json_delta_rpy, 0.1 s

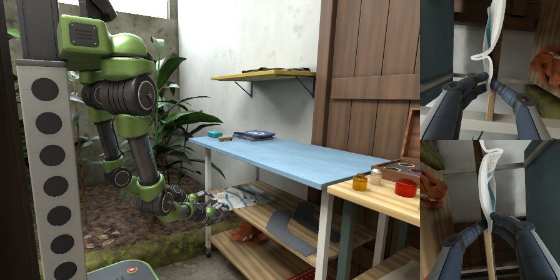R 635 48 472, 99 15 4, -4 0 100, 1, tips 0 -9 146, 12 8 147, -12 9 147. L 655 216 470, 97 -26 4, 4 -1 -100, 0, tips 0 7 146, 12 -11 147, -12 -11 147. Base. Camera -135 -959 1073, 55 82 -18, 83 -55 0

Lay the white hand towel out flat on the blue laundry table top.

{"right": {"position": {"x": -0.3, "y": -0.2, "z": -0.2}, "grip": 0.00, "thumb": {"thumb_x": 0.0, "thumb_y": 1.7, "thumb_z": -0.2}, "index": {"index_x": 0.0, "index_y": -1.6, "index_z": -0.3}, "middle": {"middle_x": 0.0, "middle_y": -1.2, "middle_z": -0.2}}, "left": {"index": {"index_x": 0.0, "index_y": 1.6, "index_z": 0.1}, "middle": {"middle_x": 0.0, "middle_y": 1.2, "middle_z": 0.1}}}
